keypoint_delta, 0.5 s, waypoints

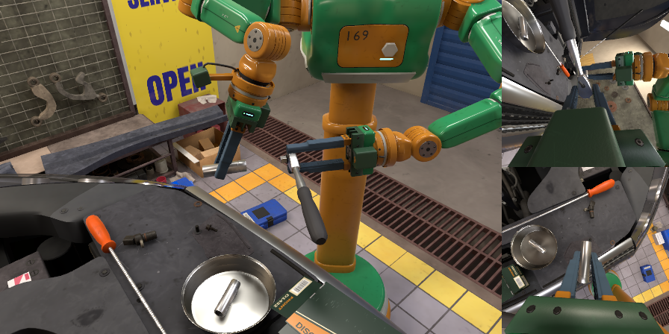R -73 376 549, -39 92 -5, -15 0 99, 20. L 56 373 560, -100 3 -9, -4 -99 14, 27. Camera 1372, -3 57 82, 100 5 0

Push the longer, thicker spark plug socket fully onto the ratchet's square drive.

R527493504497500525504500486 L500500500501509499500489501
